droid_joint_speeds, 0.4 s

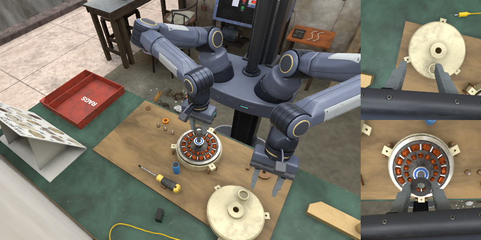R joints 8 61 63 90 115 -86 65, 464 -6 1023, 0 0 -100, 8 -100 0, 36. L joints 44 46 67 92 104 -69 47, 569 274 1045, 34 5 -94, 14 -99 0, 49. Torso joints 577. Base. Camera 916 270 1673, -52 -41 -75, -56 83 -7

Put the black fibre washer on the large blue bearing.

[0.02, 0.02, -0.02, 0.03, -0.02, 0.03, 0.01, 1.00, 0.00, 0.00, 0.00, 0.00, 0.00, 0.00, 0.00, 0.56, 0.000, 0.000, 0.000, 0.000]
